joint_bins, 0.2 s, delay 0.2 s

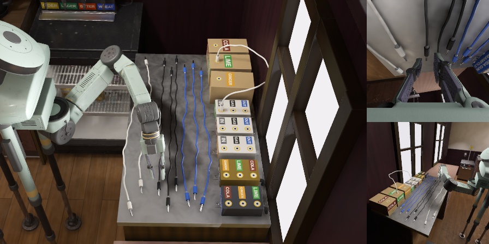R joints -55 111 73 121 62 63 -160, 632 -189 65, 15 -48 -87, 99 4 15, 27. Torso joints 607. Base. Camera 693 -1164 1433, 2 67 -74, 100 0 3

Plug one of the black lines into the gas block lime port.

129 125 135 130 133 123 129 57 128 128 128 128
